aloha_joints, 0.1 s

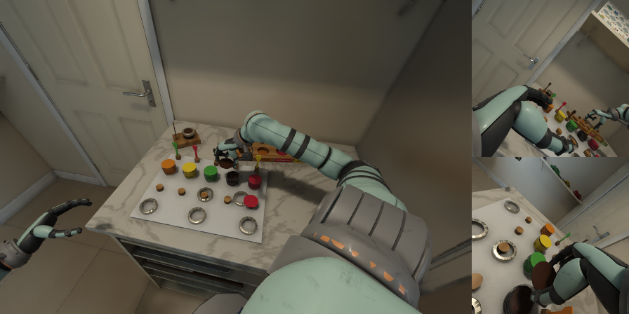R joints -1 63 8 114 88 -78 23, 408 -407 117, 1 0 -100, 95 31 1, 32, tips 13 8 105, 13 68 105, 5 37 59. L joints 42 23 -31 63 146 -67 17, 511 2 150, -50 -86 -3, -86 50 0, 68, tips 13 1 104, 18 -80 105, 4 -80 105. Torso joints 332. Base. Head -48 41. Camera 72 -64 589, 48 -56 -68, -74 -67 3
[0.740, 0.398, -0.547, 1.102, 2.552, -1.164, 0.289, 0.84, 0.013, 0.001, 0.104, 0.018, -0.080, 0.105, 0.004, -0.080, 0.105, -0.017, 1.105, 0.131, 1.993, 1.540, -1.362, 0.396, 0.40, 0.013, 0.008, 0.105, 0.013, 0.068, 0.105, 0.005, 0.037, 0.059, 0.332, 0.000, 0.000, 0.000, -0.835, 0.714]

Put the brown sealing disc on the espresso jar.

[0.742, 0.397, -0.546, 1.097, 2.554, -1.166, 0.289, 0.85, 0.013, 0.001, 0.105, 0.018, -0.080, 0.105, 0.004, -0.080, 0.105, -0.092, 1.105, 0.185, 1.983, 1.564, -1.338, 0.328, 0.36, 0.013, 0.010, 0.105, 0.013, 0.066, 0.105, 0.005, 0.037, 0.060, 0.332, 0.000, 0.000, 0.000, -0.834, 0.714]
